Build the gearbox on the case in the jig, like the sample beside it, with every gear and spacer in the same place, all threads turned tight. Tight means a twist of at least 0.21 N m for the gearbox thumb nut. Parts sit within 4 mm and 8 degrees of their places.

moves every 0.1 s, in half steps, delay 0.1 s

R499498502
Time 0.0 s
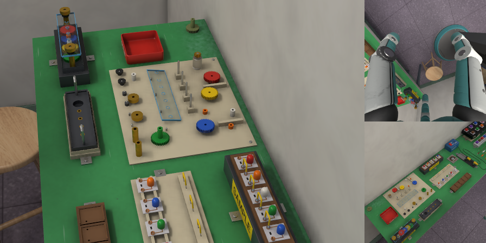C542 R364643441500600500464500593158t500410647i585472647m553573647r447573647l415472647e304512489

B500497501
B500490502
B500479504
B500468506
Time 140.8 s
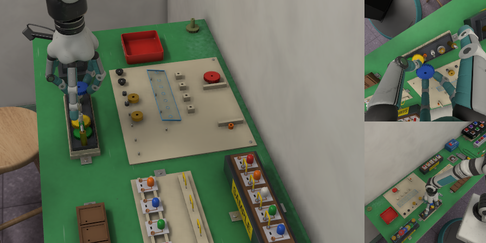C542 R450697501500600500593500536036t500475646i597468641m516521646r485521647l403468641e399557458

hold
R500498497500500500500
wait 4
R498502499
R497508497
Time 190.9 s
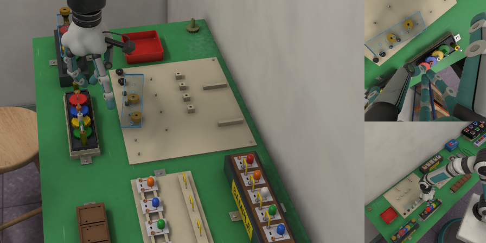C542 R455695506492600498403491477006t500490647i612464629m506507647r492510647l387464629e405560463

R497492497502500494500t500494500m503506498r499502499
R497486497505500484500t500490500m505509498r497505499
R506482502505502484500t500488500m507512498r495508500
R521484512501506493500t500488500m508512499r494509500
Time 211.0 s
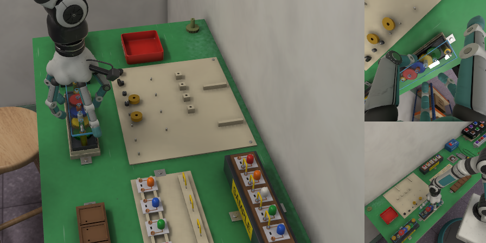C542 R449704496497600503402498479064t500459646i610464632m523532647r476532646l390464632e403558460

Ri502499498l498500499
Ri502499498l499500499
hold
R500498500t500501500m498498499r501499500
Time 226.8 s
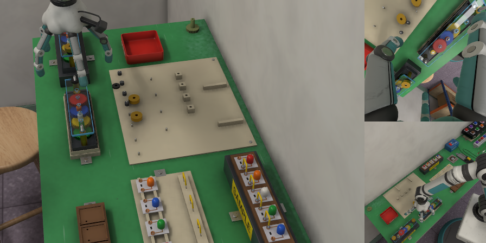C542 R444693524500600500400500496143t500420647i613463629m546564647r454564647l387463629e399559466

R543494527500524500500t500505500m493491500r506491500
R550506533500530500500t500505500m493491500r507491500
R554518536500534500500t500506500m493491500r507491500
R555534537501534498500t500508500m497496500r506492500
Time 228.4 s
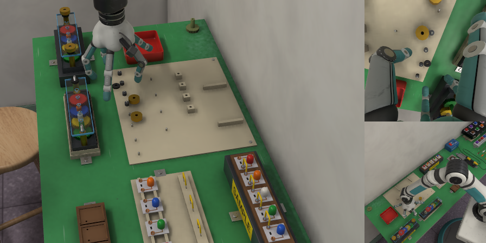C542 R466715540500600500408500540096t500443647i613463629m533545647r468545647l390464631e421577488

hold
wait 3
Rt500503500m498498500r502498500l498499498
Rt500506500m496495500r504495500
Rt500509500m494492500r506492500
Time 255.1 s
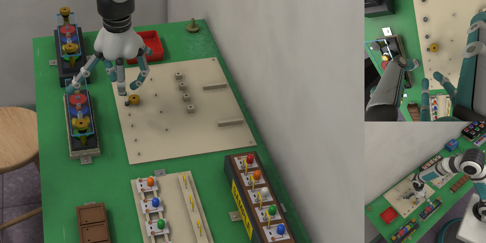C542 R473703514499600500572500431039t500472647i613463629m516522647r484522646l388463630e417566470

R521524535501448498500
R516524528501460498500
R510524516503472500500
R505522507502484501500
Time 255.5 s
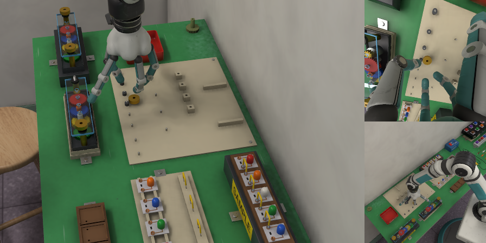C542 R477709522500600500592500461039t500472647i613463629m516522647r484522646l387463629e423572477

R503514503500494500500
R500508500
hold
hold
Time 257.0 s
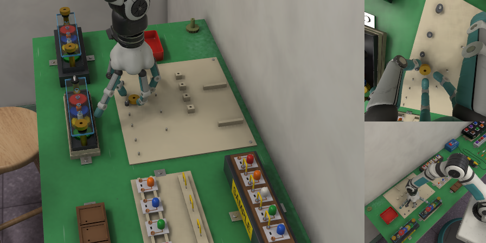C542 R478720523500600500594500465039t500472647i613463629m516522647r484522646l387463629e428578482

hold
hold
hold
hold
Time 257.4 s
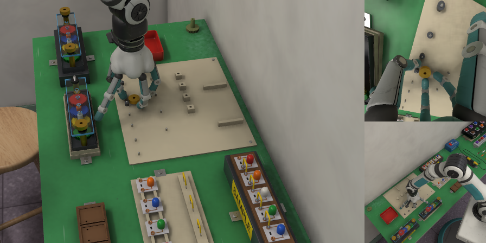C542 R478721523500600500594500465039t500472647i612463629m516522647r484522646l387463629e429579483

Rt500502500m499499500r501499500
Rt500505500m497496500r503496500
Rt500505500
R500500497t500505500m497496500r503496500
Rt500505500m497496500r503496500
Rt500505500m497496500r503496500
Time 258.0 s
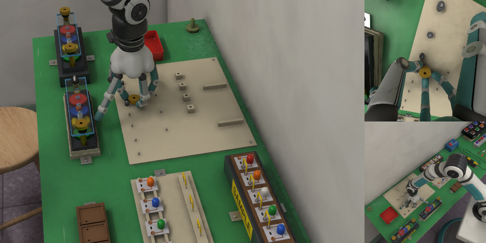C542 R478722523500600500594500465030t500478647i612463629m513518647r487519647l387463629e429579483

Rt500506500m497496500r503496500
Rt500502499m499499499r501498499
Rt500505496i499501501m497496497r503496497l502501502
Rt500508495i495502505m496494496r504494496l505502505
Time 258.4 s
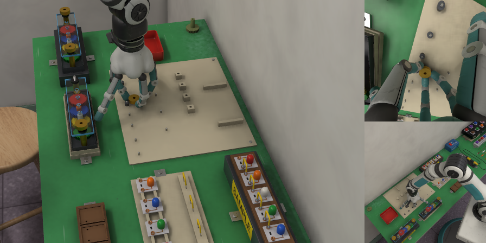C542 R478722523500600500594500465025t500480648i612463629m512516647r488517647l387463629e429579483

R500496497i494502505m496495497l507503506
R500490497t500507497i494502505r503495497l507502506
R498480499i494502505m497495497l506502505
R498466499i494502505l506502505
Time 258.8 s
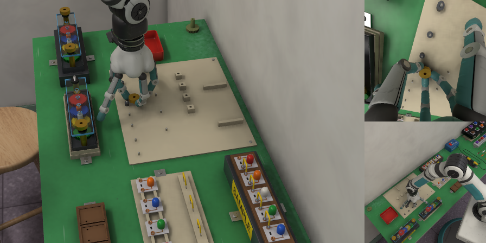C542 R478721523500600500594500465023t500481647i606466635m511516647r488516647l394466635e429579482

R494452498i494502504
R478436495500502500500
R458428494500506500500i497501502
R437428495500510500500i495502503l501500501
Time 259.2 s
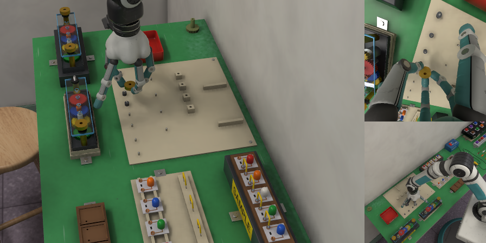C542 R475709523500600500593500464023t500481647i599468640m511516646r488516646l399467639e423573479

R420432494500514500500
R413442494500516500500
R413454494500514503500i496501502
R423468494500512503500
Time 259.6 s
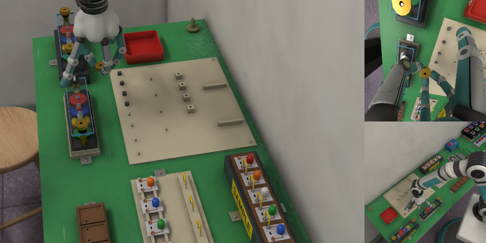C542 R458696522501600500589499454023t500481647i595469643m511516646r488516646l401468641e408563471

R437482495500512500500
R455496495500508500500i497501501
R470506496500504503500
R484508497
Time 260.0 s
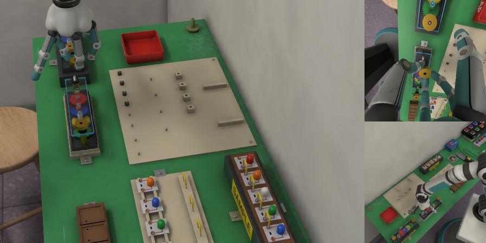C542 R446693521501600500586500448023t500481647i591471644m511516646r488516646l402468641e400559465

R494508498
R500504497
hold
hold
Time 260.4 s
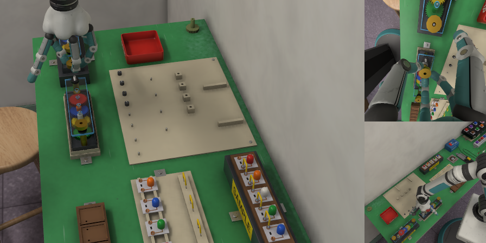C542 R444695521500600500585500448023t500481647i590471645m511516646r488516646l402468641e400559466

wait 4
R500502500
R499506502
R498514506
R498520509
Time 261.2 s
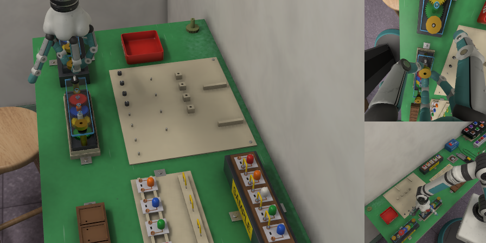C542 R444696522500600500585500448023t500481647i590471645m511516646r488516646l402468641e400559467

R498522506
R499520502
R498516499
R500512497
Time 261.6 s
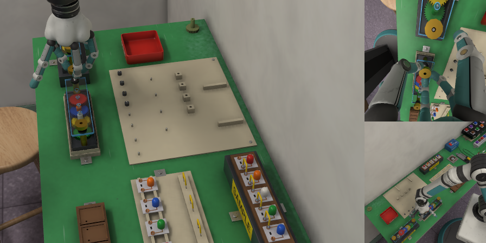C542 R444701524500600500585500448023t500481647i590471645m511516646r488516646l402468641e403561471

R500512497
R500510497
R500508497
R500506497
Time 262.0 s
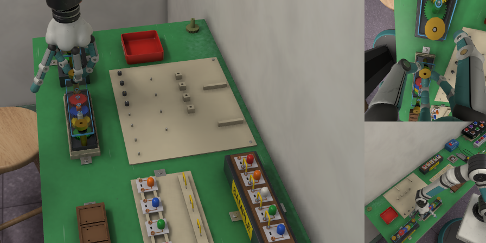C542 R444704524500600500585500448023t500481647i590471645m511516646r488516646l402468641e404562472

R500504497
hold
hold
R498500499501502498500t500504498m499498499r502498499l499500500
Rt500501500m499500500r500500501
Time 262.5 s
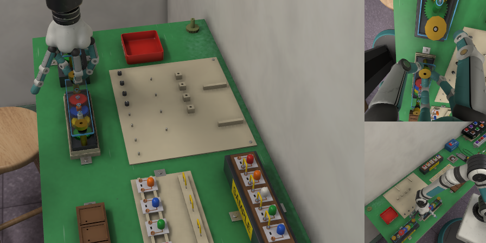C542 R444705523500600500585500448023t500481647i590471645m511516646r488516646l402468641e405563473

R500498497500502500500t500499500m500501500r499500500
Rm501500500r499500500
R500492497t500499499m501501499r499501499l501500501
R500484497t500499500m501501500l500500501
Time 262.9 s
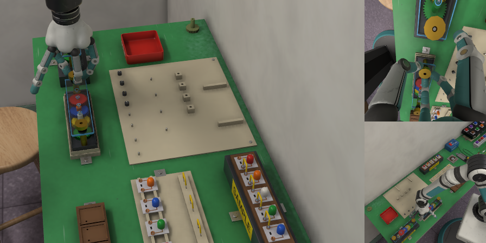C542 R444704524500600500585500447027t500479647i590471645m512517646r487518647l401468641e404562473

R500470497t500494500i501500499m503504500r497504500l499500500
R500460497t500494500i511496494m503504500r497504500l493498495
R500466497i513496492m503504500l494498496
R500476497i516495489l494498495
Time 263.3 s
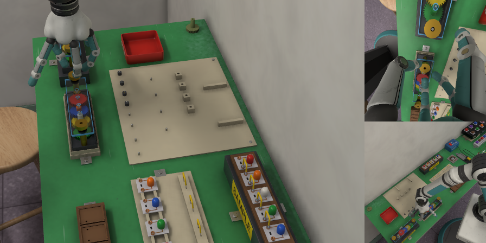C542 R444698523500600500585500447036t500474647i596469642m514520646r485521647l398467639e402561470

Ri513496490l494498495
Ri510497493l493498494
R498498499l493498494
Ri502499498
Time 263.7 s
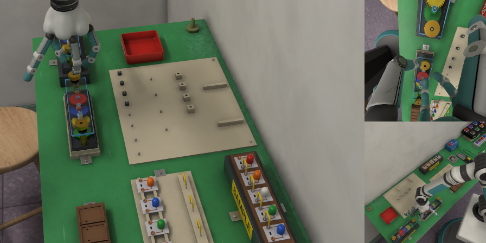C542 R444696523500600500585500447039t500473647i611464630m516522646r484522647l391465633e401560468

hold
Ri501500499
Rt500497501i500500501m502502501r498503501l501500500
Rt500482505i493502506m511515505r490515505l507502506
Rt500461506i483505513m524533506r477533506l516505512
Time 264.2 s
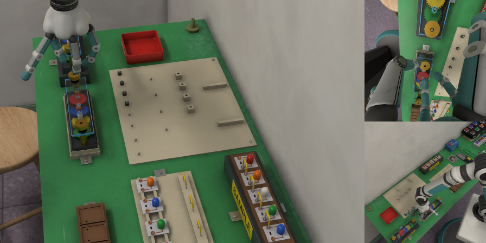C542 R444696524500600500585500447043t500471647i613463629m517523647r483524647l389464631e401560468

Rt500450500i477507514m530541500r469543499l522507514
Rt500458495i484505509m526536495r473536495l520506511
Rt500475494i490504504m516522494
Rt500488496
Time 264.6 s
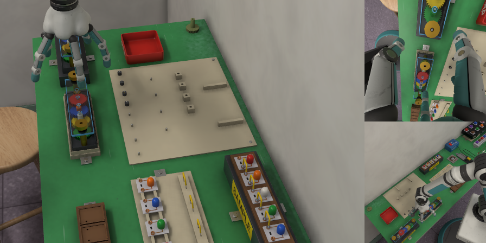C542 R444696524500600500585500447150t500417649i588471646m548567649r451567649l411471645e401560468

Rl502501501
hold
Rt500501500
R500494497t500509501i496501500m498497500r502498500l504501501
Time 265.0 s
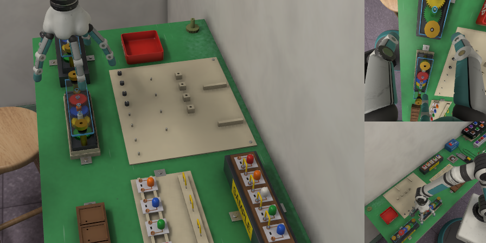C542 R444696524500600500585500447158t500409646i586473647m553573647r447572647l414472646e401560468

R500486497t500512500i493502500m496494500r504495499l507502500
R500486497500492500500t500511500i491503500m495492500r506492500l510503500
R500490497500478500500t500508499i491503499m494492499r506492499l510503499
R500494497500460500500t500506500i490503500m494492500r506492500l510503500
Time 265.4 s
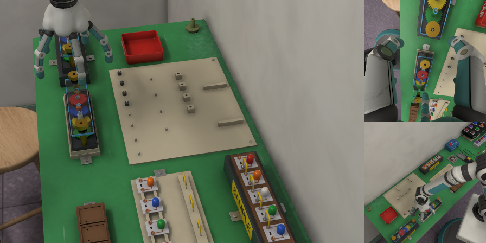C542 R444694524500600500587500451144t500422647i577475647m548565647r452565647l423475647e400559467

R500496497500446500500t500505500i490503500m494492500r506492500l510503500
R500498497500436500500t500504500i490503500m494492500r506492500l510503500
R500498497500428500500t500505500i490503500m494491500r507491500l511504500
R500498497500424500500t500506500i489503500m493491500r507491500l511504500
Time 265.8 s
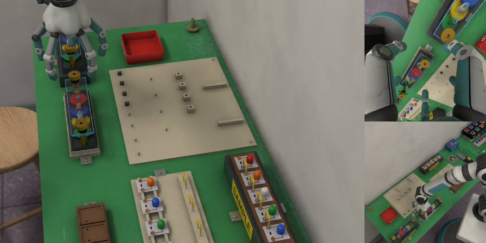C542 R444694523500600500600500498120t500430647i563480647m539554647r461554647l437479647e400559467

R498496499500422500500t500507500i489503500m493491500r507491500l511504500
R498496499500422500500t500508500i489504500m493491500r506491500l511503500
R500498497501422498500t500508500i489504500m493491500r506491500l511503500
R501498498501422498500t500509500i489504500m493491500r507491500l511504500
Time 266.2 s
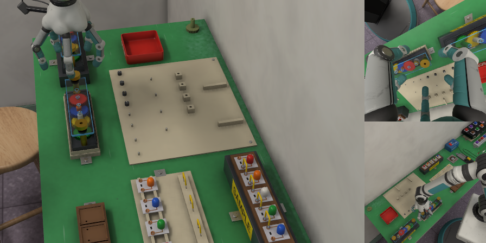C542 R444694524500600500584500554096t500439647i550484647m531543647r469543647l450484647e399559466

R500498497500422500500t500508500i489504500m493490500r507490500l511504500
R500498497499422502500t500509500i495502500m497495500r504494500l505502500
R500498497500422500500t500510500i495501500m497495500r503496500l505502500
R500498497500422500500t500511500i496501500m498497500r502497500
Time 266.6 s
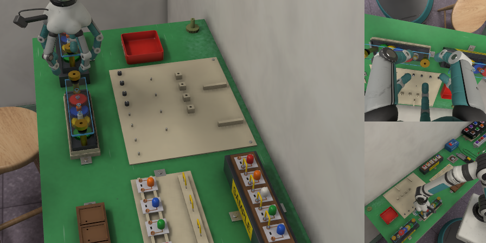C542 R444694524500600500547500588076t500449647i542487647m526535647r474535647l459487647e399559466

R500498497500422500500t500501499i498501499m498498499r502498499
R500498497500422500500t500503499i492503498m495493498r505493498l508502498
R500498497500422500500t500502500i499500500m499499500r501499500l501500500
R500498497500422500500t500504501
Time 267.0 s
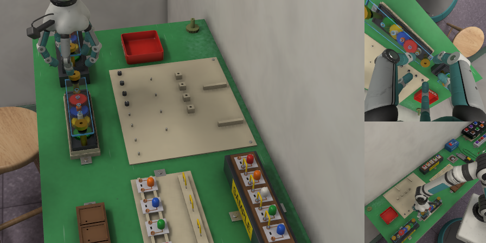C542 R444693523500600500490500599064t500455646i536489646m522530646r478530646l465489646e399559466

R498498499500422500500t500504501
R498500499500422500500t500501499i498501499m499498499r501498499l502501499
R500500497501422498500t500502500i501500500m501501500r500501500l499500500
R500498497501422498500i501500500
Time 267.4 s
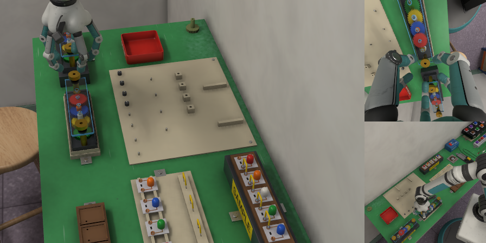C542 R444694524500600500436500577062t500459646i536488646m522530646r478531646l464488646e399559467

R500498497500422500500
R500498497500422500500
R500498497500422500500r499500500
R500498497500422500500
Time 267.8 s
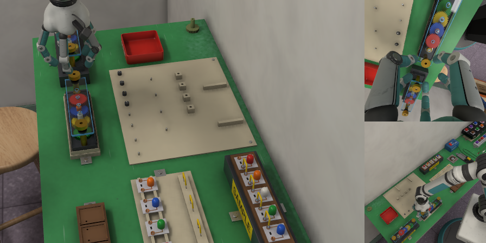C542 R444694524500600500404500528063t500460647i537488646m523532647r477532646l463488646e399559466

R500500497500422500500
R500500497500426500500
R500500497500430500500
R500500497500440500500
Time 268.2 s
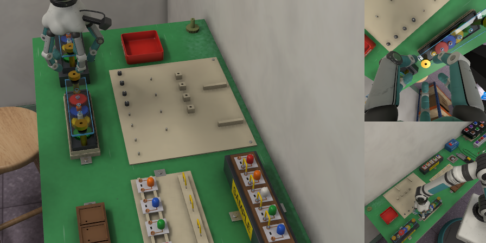C542 R444694524500600500404500472063t500460647i538488646m523532647r477532647l463488646e400559467

R500500497500452500500
R498502499500468500500
R498504499500482500500
R500506497
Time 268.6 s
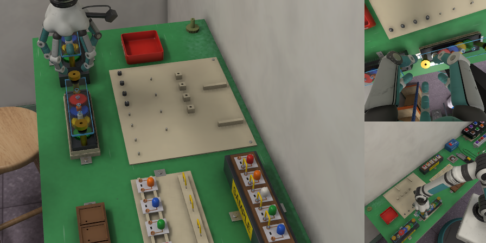C542 R444695524500600500417500444063t500460647i538488646m523532647r477532647l463488646e400559467

hold
hold
hold
Rt500504500i498501500m498497500r502497500l503501500
Rt500507500i494502500m496495500r504495500l506502500
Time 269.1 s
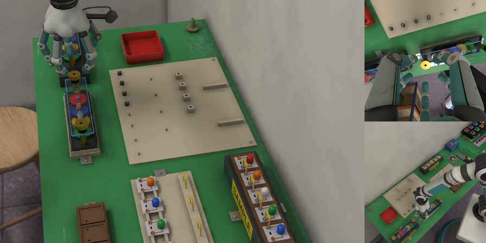C542 R444695524500600500418500442063t500461647i537488646m523532647r477532647l463488646e400560468

R500498497502502501500t500510500i491503500m494492500r506492500l509503500
Rt500506500i490503500m494492500r506492500l510503500
R500502497500500500500t500506500i496501500m497496500r503496500l505501500
R500510497501498498500i496501500m497496500r503497500l504501500
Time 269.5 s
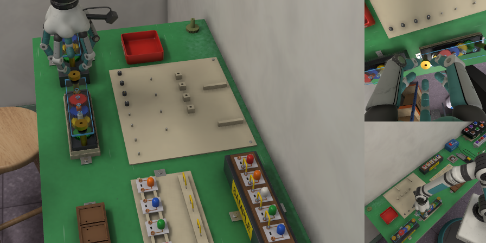C542 R444695524500600500418500443044t500470647i528491646m517524647r483524647l472491647e400560467

R498518499501498498500t500504499i497501499m497496499r503497499l504501499
R497524497t500501500i499500500m499499500r501499500l501500500
R498528496t500501500m499499500r500499500l501500500
R500526497t500499500i499500500m500501500
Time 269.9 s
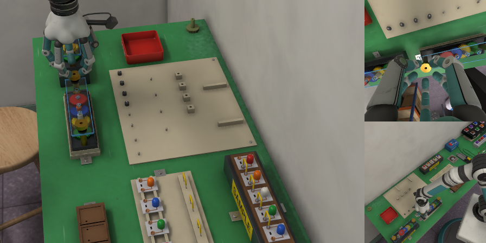C542 R444701524500600500418500442037t500474647i526491646m515521646r485522646l475492646e403561471

R500520497
R500514497i499500500
hold
R500500497500500500500
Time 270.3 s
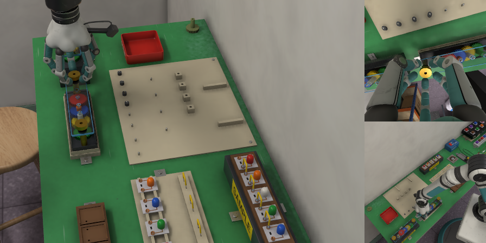C542 R444704523500600500418500442038t500473646i525491646m515522646r484521646l475492646e404562473

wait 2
Rt500501500m500499500r501499500l501501500
R498498499500502500500t500505500i496501500m498496500r503496500l504502500
hold
Rt500505500i496502500m497496500r503496500l505501500
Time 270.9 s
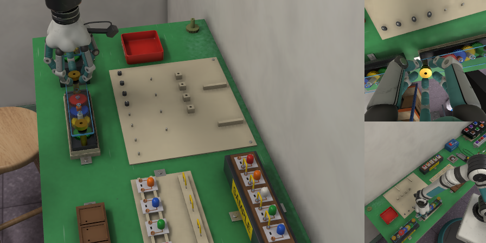C542 R444704524500600500418500443033t500476646i524492646m514520646r486519647l477493647e404562473

R500498497500502500500t500505500i496502500m497496500r503496500l505501500
R500498497500506500500t500505500i496502500m497496500r503496500l505501500
R500498497500528500500t500503500i496501500m500500499r503496500l505502500
R500498497500554500500t500502499i498501499m498497498r502497498l503501498
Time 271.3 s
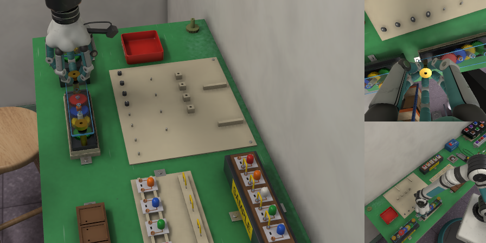C542 R444704524500600500413500451025t500480647i520493647m513517647r488516648l481494647e404562473

R500498497500578500500t500506497i492503496m494492495r505492495l509503495
R500500497500596500500t500510494i487505492m490487492r508487491l514504491
R500498497500606500500t500511494i486506492m490487492r509486491l515504492
R500498497501608498500l514504492
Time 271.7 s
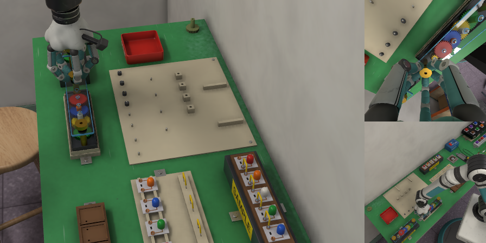C542 R444704524500600500400500506023t500481646i519493646m512516646r489515646l483494646e405562473

R500498497501606498500
R500498497502606501500
R498498499502606501500
R498498499500606500500
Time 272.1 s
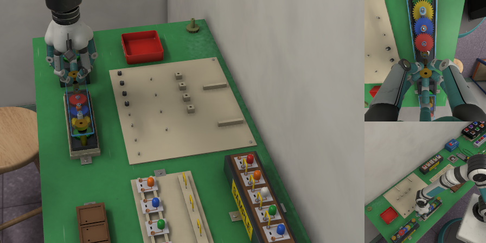C542 R444705523500600500435500576022t500481646i519493646m512516646r489515646l483494646e405562473

R498498499500608500500
R498498499500608500500
R498498499500606500500
R498498499500606500500
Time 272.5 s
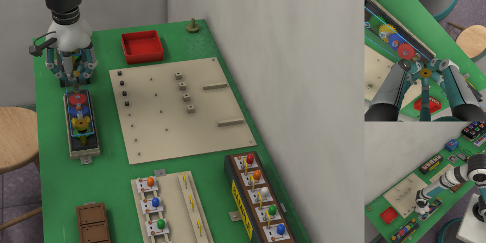C542 R444705523500600500509500600022t500481646i519493646m511516646r489515646l483494646e405562473

R498498499502606501500
R500498500503606500500
R500498500500608500500
R500498500500608500500
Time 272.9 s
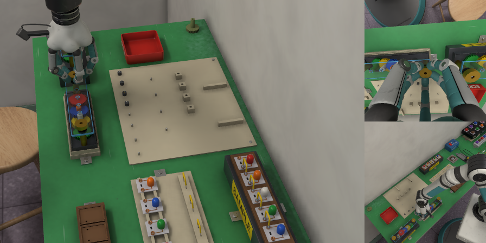C542 R444705523500600500577500563022t500481646i519493646m511516646r489515646l482494646e405562473

R500498500500606500500i487507492m492488493r508487492l514505492
R500498500501606498500
R500498500501608498500
R500498500503606500500
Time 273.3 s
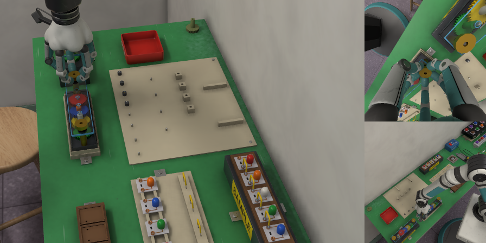C542 R444705523500600500599500488022t500481646i519494646m511516646r489515646l482494646e405562473

R502498501502606501500
R502498501500608500500
R502498501500608500500
R500498500501606498500
